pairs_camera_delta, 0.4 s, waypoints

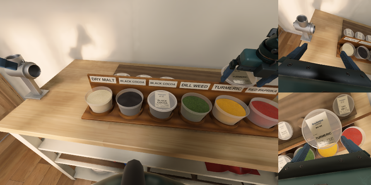R 369 -43 434, 11 49 86, 96 18 -23, 105. L -395 -75 321, 8 7 99, 99 7 -8, 110. Base. Head -2 41. Camera 1246, 0 -75 -66

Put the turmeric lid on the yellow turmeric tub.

R: position x=-26 y=+66 z=-44 rotation rx=+9.5 ry=+1.0 rz=-2.5 grip=-9 | L: position x=+0 y=+0 z=+0 | base forward=+0 left=+0 turn_left=+0.0
